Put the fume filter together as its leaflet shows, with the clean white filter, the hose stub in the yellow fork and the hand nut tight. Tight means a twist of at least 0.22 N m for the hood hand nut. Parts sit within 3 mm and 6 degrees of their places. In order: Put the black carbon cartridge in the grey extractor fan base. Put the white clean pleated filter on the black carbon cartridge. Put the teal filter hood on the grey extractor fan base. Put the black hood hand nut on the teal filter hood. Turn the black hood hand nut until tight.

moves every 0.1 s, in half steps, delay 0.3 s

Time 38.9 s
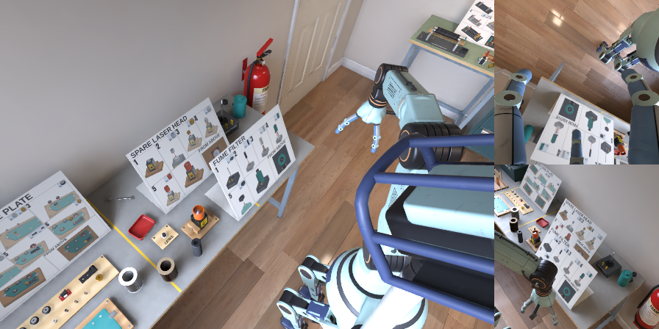C554 R611698435500600500441500420142t500418647i571541647m429541647e600617351

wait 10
R500496500
R500484500e500484500
R500468500e503466500
R499456501e503456500
R497446503e501456499
R499446501e501456499
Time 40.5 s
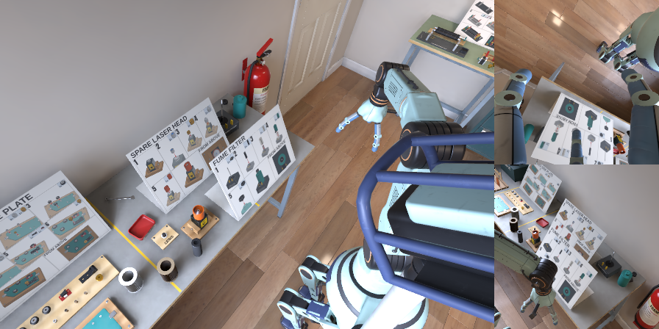C554 R611693435500600500441500420142t500418647i571541647m429541647e600613351

R500454500501500501500e501454499
R500462500e503454500
R499460501e501452501
R499460501e503452503
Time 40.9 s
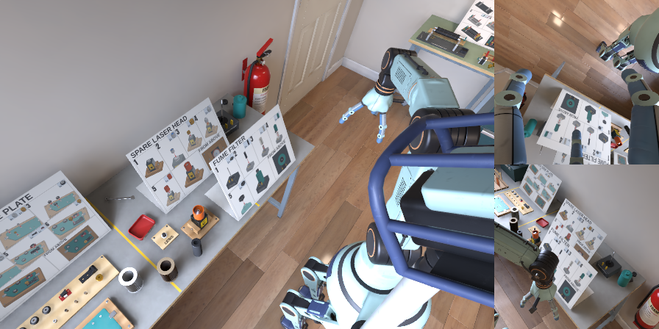C554 R611683435499600500441500420142t500418647i571541647m429541647e600603351

R499462501e503452503
R500462500e503452503
R501470499e504452504
R501486499499500499500e504466504
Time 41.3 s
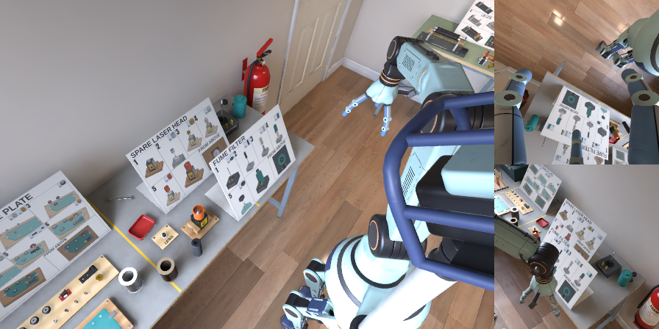C554 R611674436499600500441500420142t500418647i571541647m429541647e601593351

R501498499
R503504497
hold
hold
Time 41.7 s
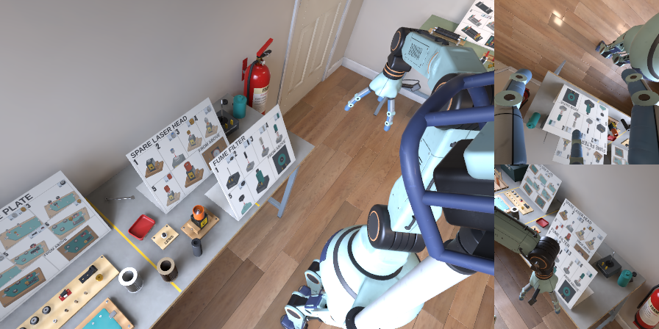C554 R611670436500600500441500420142t500418647i571541647m429541647e601586352

hold
B503499502
B509495506
B518489513
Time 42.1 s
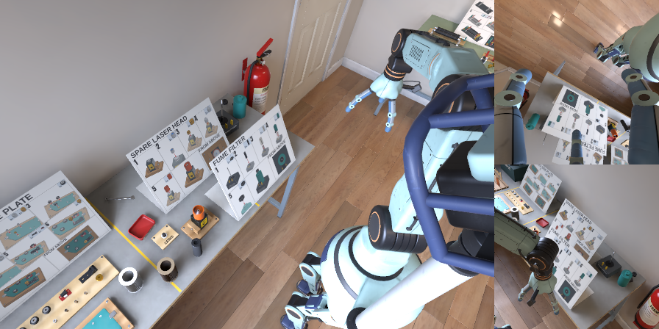C554 R611670435500600500441500420142t500418647i571541647m429541647e601586352

B528483520
B538478526
B545475530
B550472534
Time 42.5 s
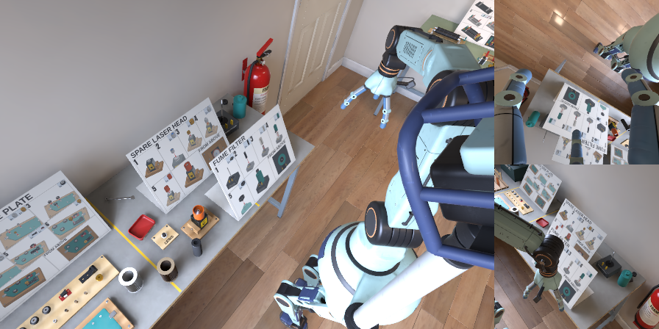C554 R603670445499600500444500417142t500418647i571541647m429541647e597586359

B555470538
B556469539
B557468539
B556469539
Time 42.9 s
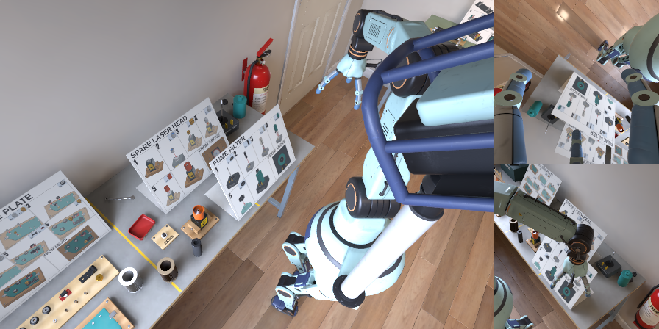C554 R583670465500600500452500412142t500418647i571541647m429541647e584586381

B554471537
B549473534
B542476529
B535480525
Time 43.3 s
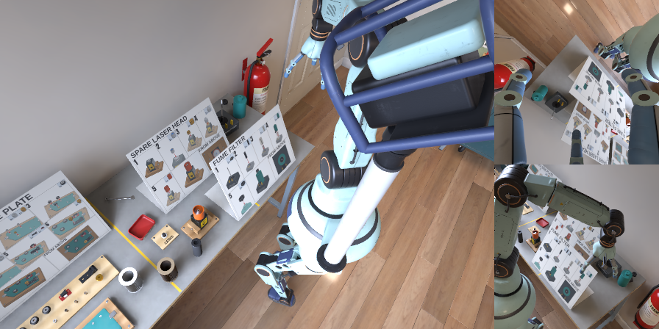C554 R555670487500600500463500407142t500418647i571541647m429541647e566586404

B526485518
B517490512
hold
hold
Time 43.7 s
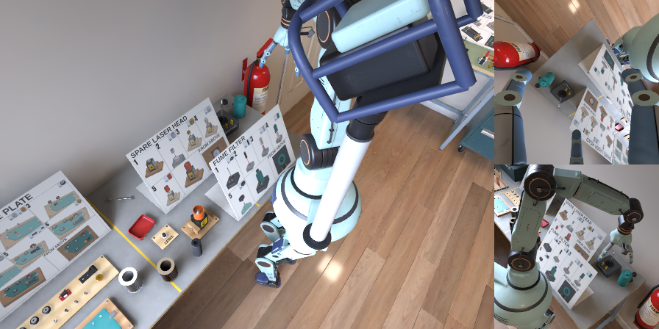C554 R535670500500600499470499405142t500418647i571541647m429541647e554586417

hold
hold
hold
hold
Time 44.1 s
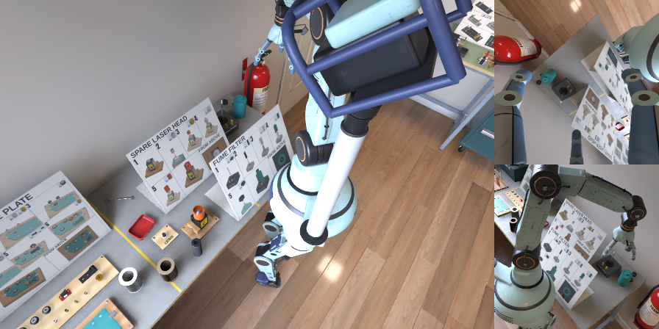C554 R534670500500600500471500404142t500418647i571541647m429541647e552586418

hold
hold
R493504486500502500500t500511500i491495500m509495500
R482510469500504500500t500512500i490494500m510494500
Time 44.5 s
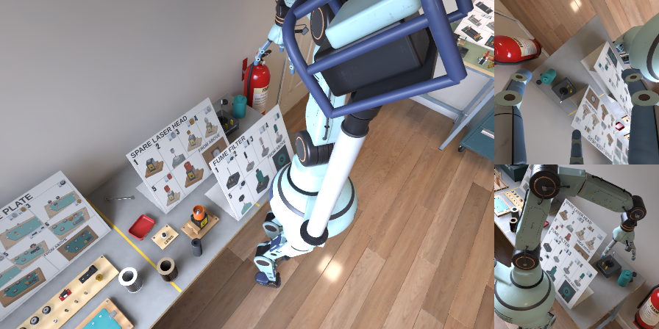C554 R534670500500600500471500404142t500418647i571541647m429541647e552586418

R468518446500506500500t500511500i490495500m510495500
R458524430500510500500t500507499i491495499m509495499
R450528415500512500500t500506500i491495500m509495500
R448528410500512500500t500505500i491494500m509494500
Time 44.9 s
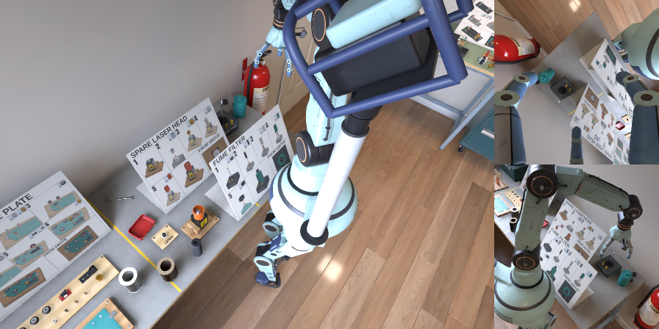C554 R530672494500600500468500405125t500430647i561535647m439535647e553585414

R447530408498512501500t500506500i490494500m510494500
R446530406499512503500t500507500i490494500m510494500
R446530406499512503500t500508500i490494500m510494500
R447530408498512501500t500508500i490494500m510494500
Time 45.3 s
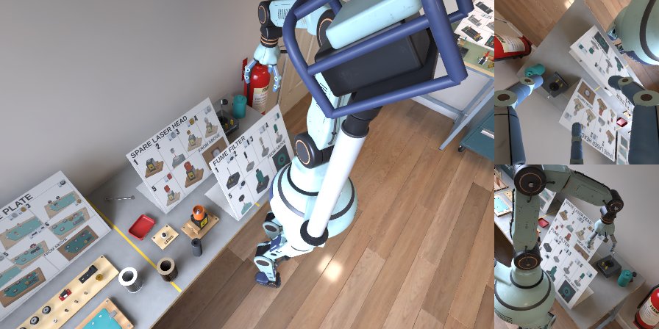C554 R517680472500600500459500409101t500437647i549528647m451528647e556584403

R446532406498512501500t500508500i490494500m510494500
R448530410498512501500t500508500i490494500m510494500
R447532408496514502500t500509500i490494500m510494500
R446532406497514504500t500511500i495498500m505497500
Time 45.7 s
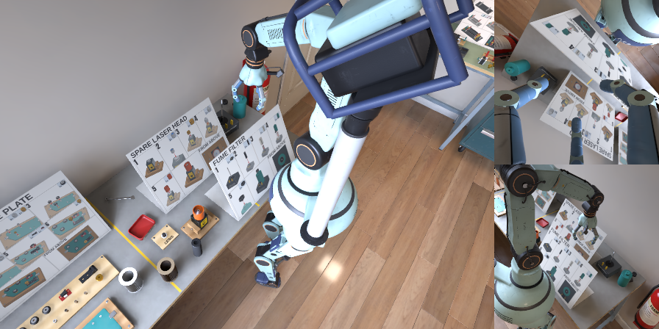C554 R506687452501600501451501413077t500447647i538521647m462522647e561584398

R448534405499512503500t500512500i495498500m504498500
R449534407498512501500t500512500
R450536406496512502500t500506499i489494497m511494497
R450536406496512502500t500504500i499499500m501499500
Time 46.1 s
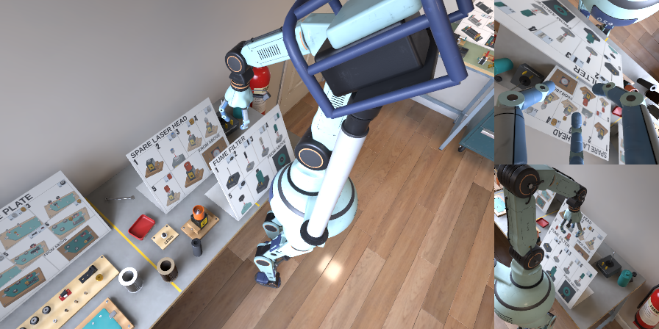C554 R496693434500600501443501418059t500458647i531518647m469518647e561584400

R453540407496514502500t500502500
R456544408498514501500
R457548405498514501500
R460550408496514502500m499501500
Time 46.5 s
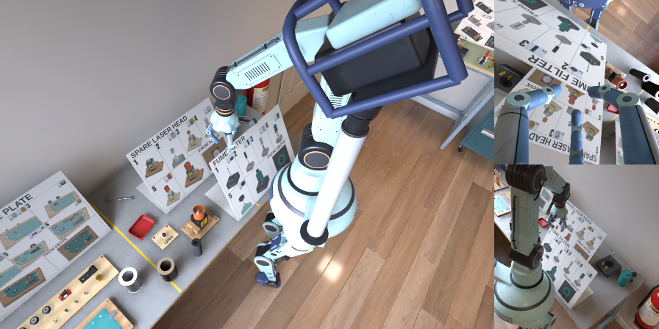C554 R486701414500600501435501424048t500465647i526515646m473515646e553585404

R465552408496514502500
R466556407498514501500
R468558411498514501500
R471560412496514502500
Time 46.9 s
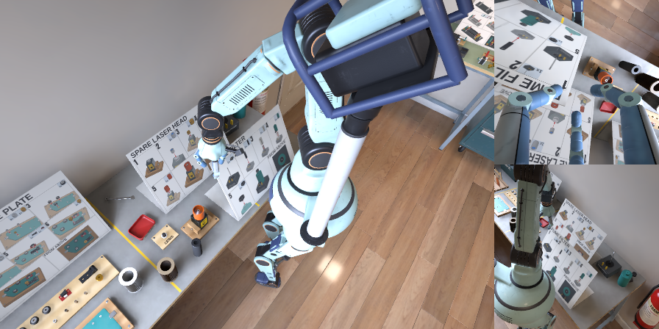C554 R477712394500600501428501431051t500466647i528516647m471517647e538587401

R473564411496514502500
R473566411498514501500
R475568412498514501500
R479568414498514501500
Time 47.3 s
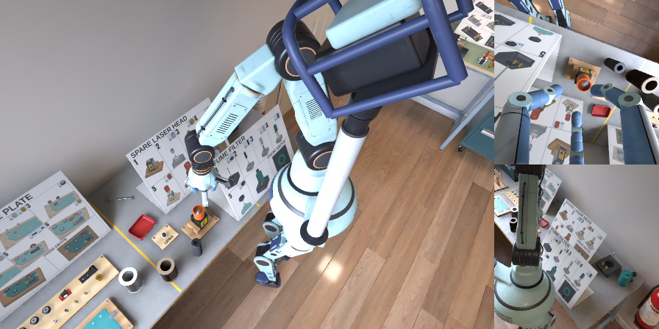C554 R471724375500600501421501439051t500466647i528516647m471517647e522594392

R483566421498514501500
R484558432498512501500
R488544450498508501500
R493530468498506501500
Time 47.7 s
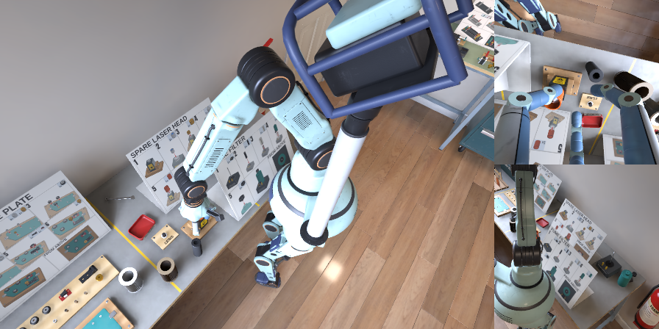C554 R467739356501600501415501448051t500466647i528516647m471517647e508604380

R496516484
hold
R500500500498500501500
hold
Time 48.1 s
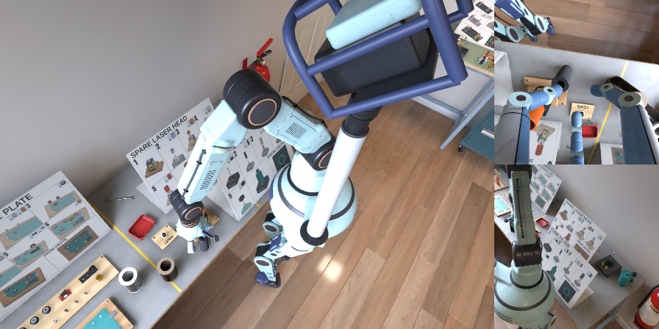C554 R465746348500600501412501452051t500466647i528516647m471517647e504610373

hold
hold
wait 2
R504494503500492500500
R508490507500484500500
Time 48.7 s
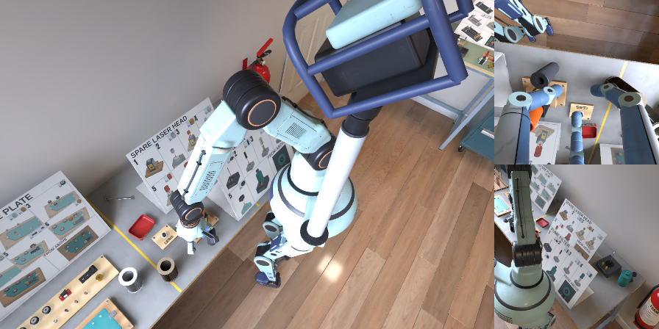C554 R465746348500600500412500452051t500466647i528516647m471517647e504610374

R516486514500476500500
R522486518500468500500
R523490520500466500500
R527494522500464500500
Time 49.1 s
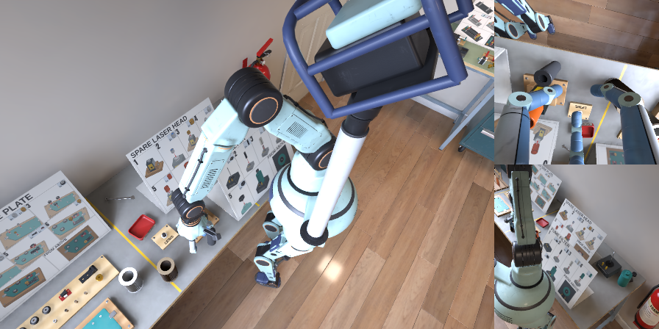C554 R467744350500600500418500442051t500466647i528516647m471517647e506608375

R528500524502464499500
R525506523502466499500
R525512523500466500500
R522514522500468500500
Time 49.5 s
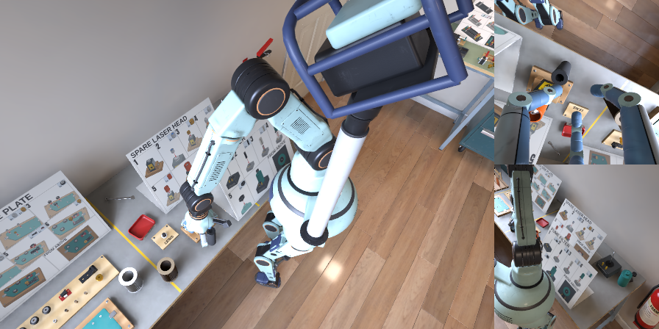C554 R473743355500600500439500421051t500466647i528516647m471517647e509604378

R519512520500474500500
R513508512500482500500
R506504504500490500500
R503502501
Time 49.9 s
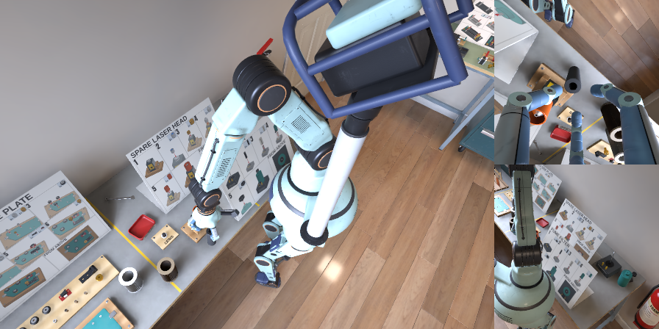C554 R478745359500600500456500410051t500466647i528516647m471517647e509604379

hold
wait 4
R498512501
R499526503t500505500i496498500m505497500
R499538503t500504499i495497499m505497499
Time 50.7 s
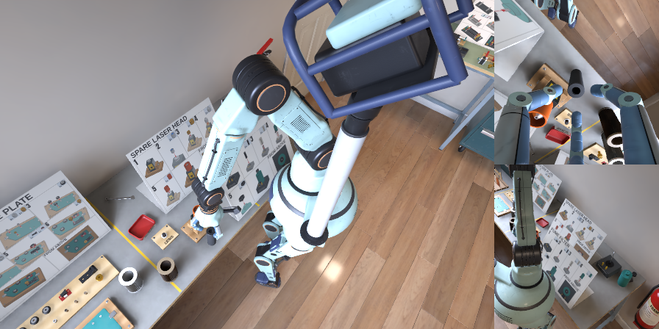C554 R478746360500600500460500408051t500466647i528516647m471517647e509604379

R500540500t500504500i497498500m504498500
R500536500t500503499i496497499m504498499
R500528500t500499500i500499500m500501500
R500514500t500501500i500501500m500500501
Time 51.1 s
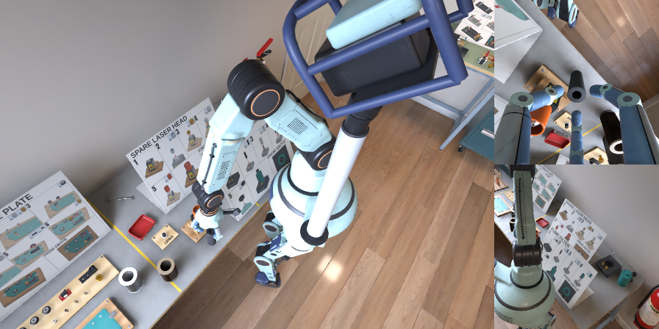C554 R478752360500600500460500408043t500470646i525515647m474515646e503609377

R500504500i501501500m499500500
hold
Rt500504500i496498500m505497499
Ri496498500m504498500
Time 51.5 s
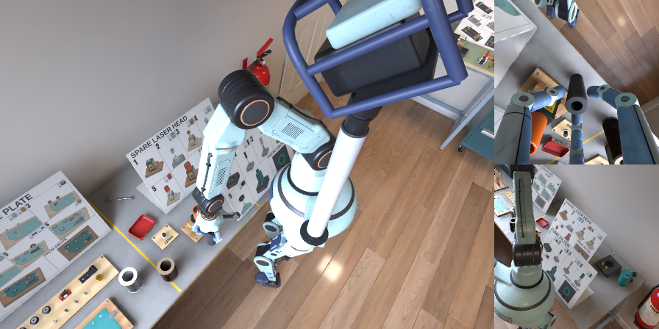C554 R478757360500600500460500408041t500472646i524514646m475514647e501612376

Rt500504500i496498500
Rt500504500i496498500m503498500
Rt500504500i496498500m504498500
Rt500504500i496498500m504498500
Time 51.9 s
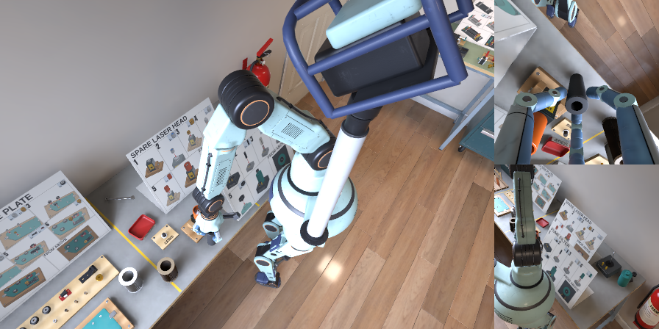C554 R478757360500600500460500408033t500476646i521512646m479512646e501612376

Rt500501500i499499500m501500500
Rt500503498i495497497m505497497
Rt500506497i491494495m509494495
Rt500508496i489493494m511493494
Rt500508497m510494496
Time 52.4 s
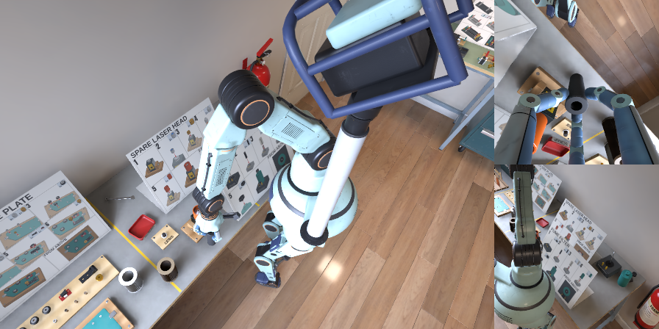C554 R478757360500600500460500408029t500478647i520512647m480512647e501612376

Ri490495496m509495496
hold
hold
R500484500
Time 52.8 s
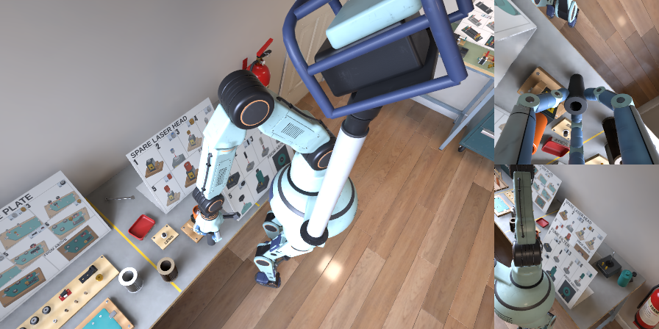C554 R478757360500600500460500408027t500478646i518511646m481511646e501612376

R500464500
R503440501
R504418503
R505402506
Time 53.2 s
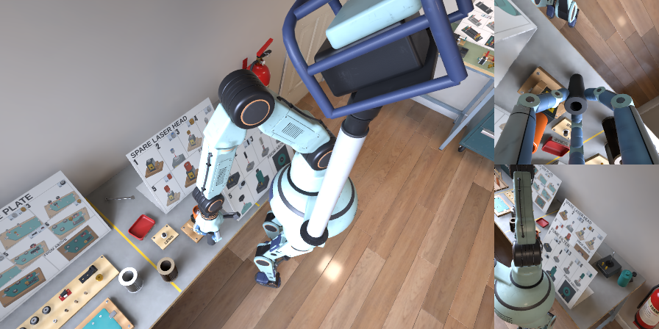C554 R478754360500600500460500408027t500478646i518511646m481511646e503609377

R510398511
R514396515
R521400523502502499500
R528408537
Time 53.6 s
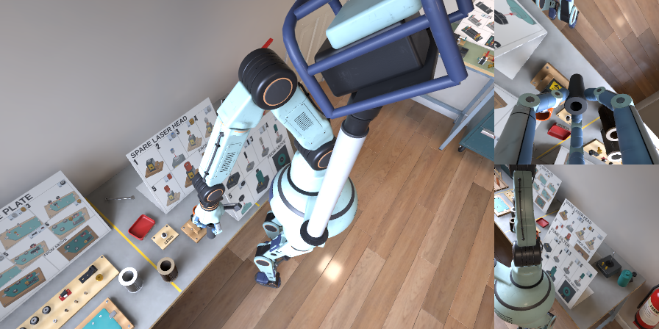C554 R479736361499600500460499408027t500478646i518511646m481511646e519596385

R531414552501504497500
R528422564i491493496m509494496
R524428573502504499500
R518430580502506499500
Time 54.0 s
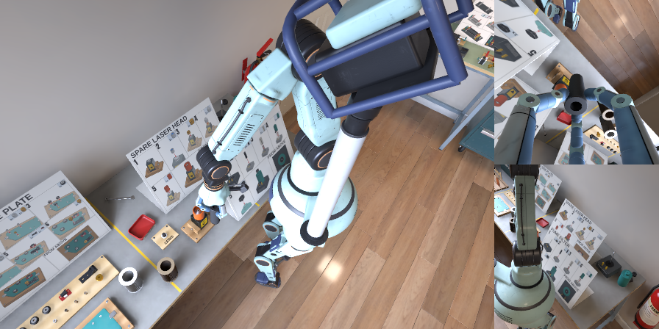C554 R485712369499600500458500409027t500478646i518511646m481511646e539587396

R511434584502506499500
R504438588502506499500
R500444592502508499500
R497448596502508499500
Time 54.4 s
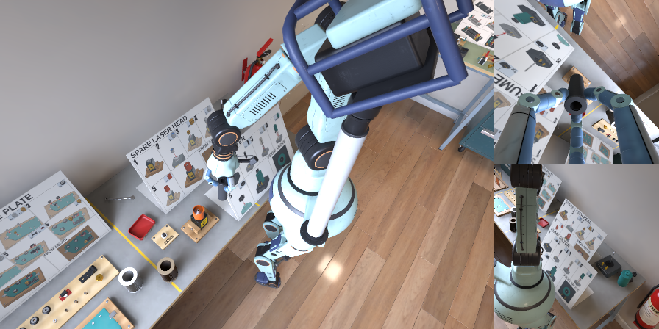C554 R489697386499600499455499411027t500478646i519510646m482511646e558584404

R494456599504508498500
R492466603504508498500
R490476604502508499500
R490486608502508499500
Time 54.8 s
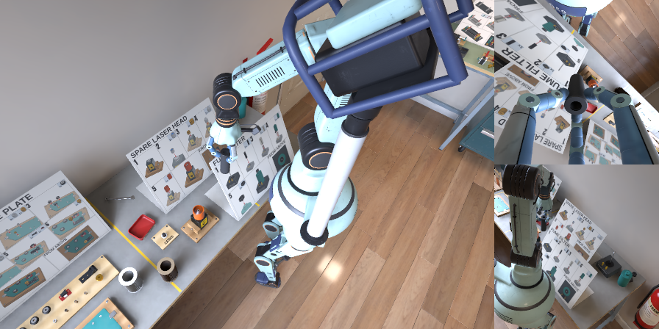C554 R489686406500600499450499413027t500478646i519510646m482511646e567584402

R491496610504508498500
R491506610504510500500
R490514608504510500500
R490520608502508499500
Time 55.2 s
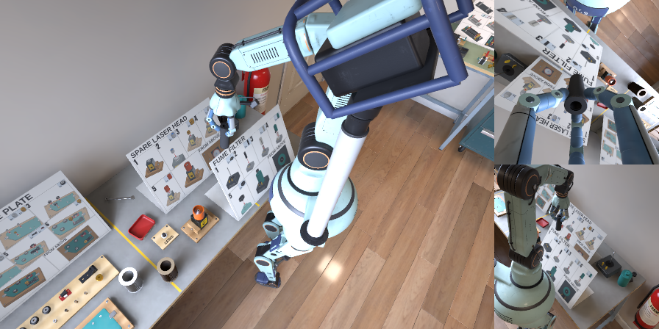C554 R487682425500600498446499416027t500478646i519510646m482511646e561584401

R490526608502508499500i490495495m508493496
R492532607503508501500
R492534605504508500500
R491536606504508498500
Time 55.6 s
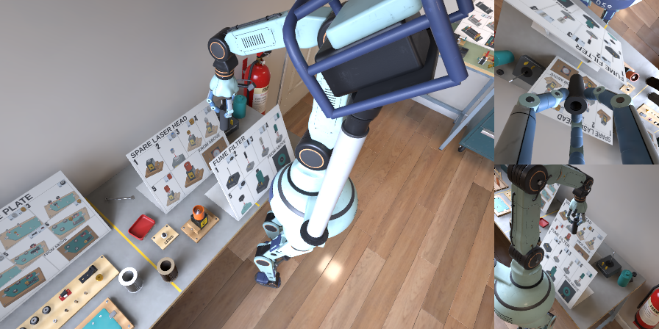C554 R485685448500600499441499420027t500478646i519510646m482511646e549585408

R491536606502508499500
R491538606503510501500i492494496m509495496
R490536604503510501500
R490536604503508501500
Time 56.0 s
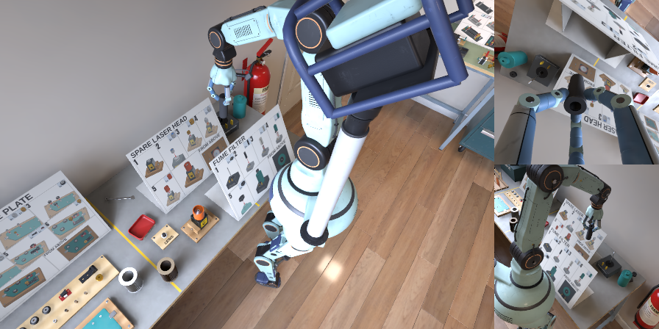C554 R483692471500600499436499423027t500478646i518511646m481510646e538590421

R490538604503508501500
R489536598502508499500
R490532586502506499500
R493524562503504501500
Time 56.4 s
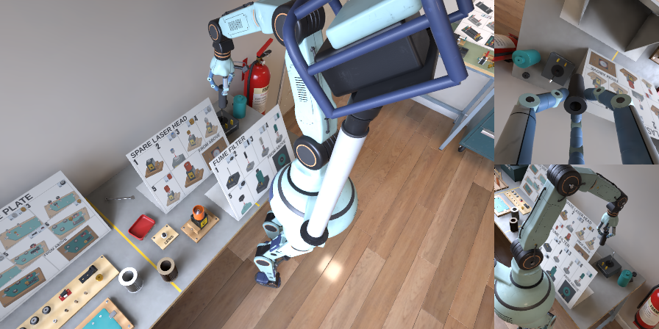C554 R481699493500600499431499427027t500478646i518510646m481510646e529597436

R496518540503504501500
R499508521
hold
hold
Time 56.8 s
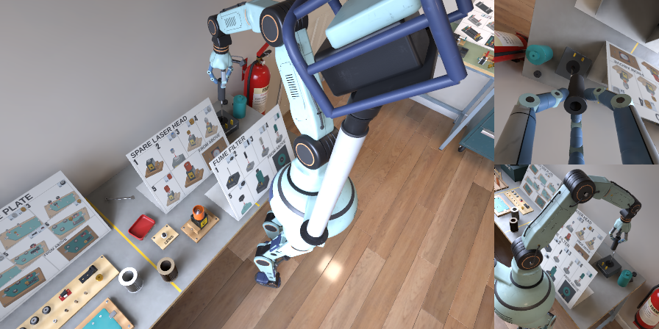C554 R479705508500600499428500430027t500478646i518510646m481510646e525605446

R500502500
hold
hold
hold
